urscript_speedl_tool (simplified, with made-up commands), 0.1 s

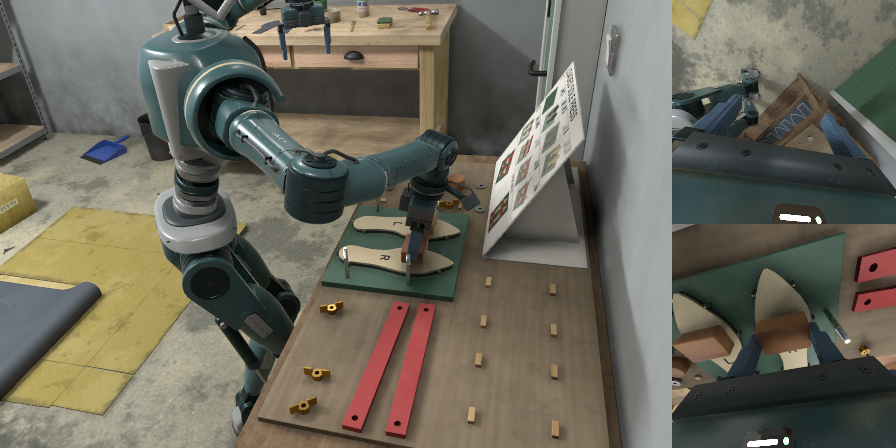R 106 654 957, -17 98 5, -28 0 -96, 65. L -117 443 1622, -1 100 0, 97 1 22, 110. Base. Camera 730, -4 53 85, 100 8 0

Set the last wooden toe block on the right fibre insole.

right: speedl(in_tool([0.004, 0.000, 0.019, 0.00, 0.00, 0.00]), a=5)
right: rq_move(130)
left: speedl(in_tool([0.000, 0.000, 0.000, 0.00, 0.00, 0.00]), a=5)
left: rq_move(0)
set_base([0.000, 0.000, 0.00])
